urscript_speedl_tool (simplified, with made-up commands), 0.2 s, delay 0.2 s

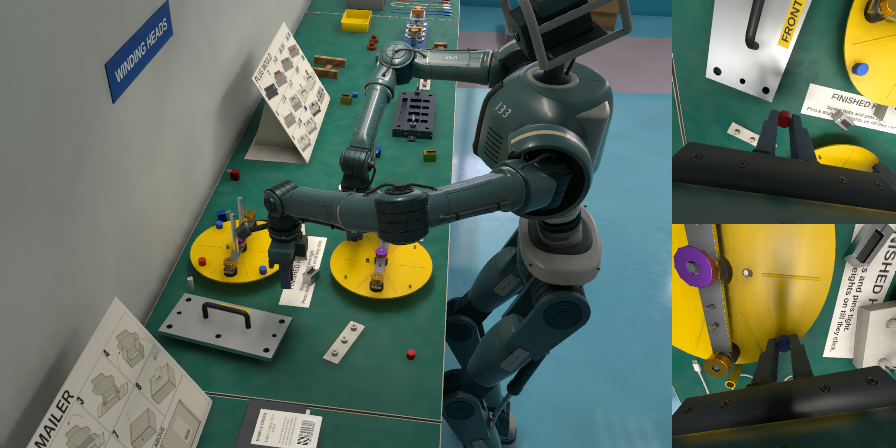R 44 1074 1381, 0 100 0, -99 0 -14, 17. L -105 1013 1148, -1 100 -1, 15 1 99, 16. Base. Camera 1135, 0 60 80, 100 0 0

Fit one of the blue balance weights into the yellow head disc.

right: speedl(in_tool([-0.003, 0.000, 0.004, 0.00, 0.00, 0.00]), a=5)
right: rq_move(255)
left: speedl(in_tool([0.000, 0.000, 0.000, 0.00, 0.00, 0.00]), a=5)
left: rq_move(255)
set_base([0.000, 0.000, 0.00])
